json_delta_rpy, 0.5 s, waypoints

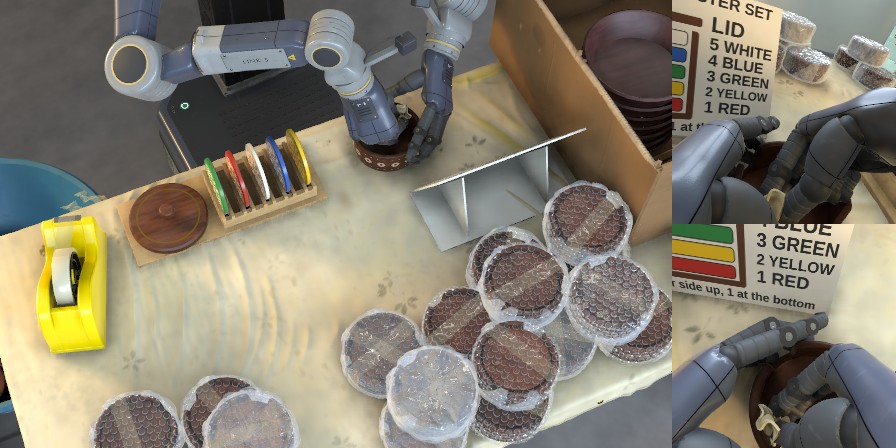R 508 23 31, -32 53 -79, 85 -21 -48, 0, tips 14 42 124, 25 51 126, 7 53 128, -10 44 55, -22 42 51. L 518 6 38, -4 -82 -57, -100 6 -2, 96, tips 16 4 125, 31 -126 113, 4 -114 123, -13 -111 120, -28 -97 106. Camera 1364 -508 1408, -46 22 -86, 46 89 -2

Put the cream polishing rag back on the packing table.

{"right": {"position": {"x": 20.7, "y": 7.8, "z": -1.1}, "rotation": {"roll": -9.9, "pitch": -0.1, "yaw": -29.9}, "thumb": {"thumb_x": 5.6, "thumb_y": 33.3, "thumb_z": -17.6}, "index": {"index_x": -6.4, "index_y": -18.6, "index_z": -8.6}, "middle": {"middle_x": -3.2, "middle_y": -22.6, "middle_z": -13.8}, "ring": {"ring_x": -0.2, "ring_y": 0.2, "ring_z": -0.3}, "little": {"little_x": 0.3, "little_y": 0.0, "little_z": 0.5}}, "left": {"position": {"x": 0.2, "y": -1.9, "z": -3.1}, "rotation": {"roll": 0.1, "pitch": 1.0, "yaw": 0.1}, "grip": 0.98, "thumb": {"thumb_x": 0.3, "thumb_y": -32.2, "thumb_z": 1.5}, "index": {"index_x": 0.1, "index_y": -1.2, "index_z": -1.0}, "middle": {"middle_x": -0.1, "middle_y": 23.1, "middle_z": 3.5}, "ring": {"ring_x": 0.7, "ring_y": 6.2, "ring_z": 2.2}, "little": {"little_x": 0.2, "little_y": -0.6, "little_z": -0.1}}}
